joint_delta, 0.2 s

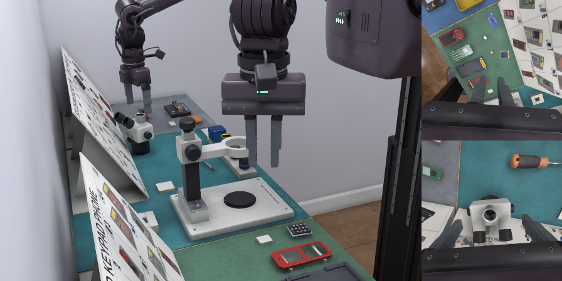R joints 98 58 -124 60 -69 17 77, 516 -528 159, 0 0 -100, -28 96 0, 110. L joints 128 51 -126 108 -79 21 23, 465 267 311, -1 0 -100, 88 -47 0, 20. Torso joints 820. Base. Camera 722 811 595, -28 -88 -39, -94 33 -4

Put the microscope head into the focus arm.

R499499500497501501499500 B500500500
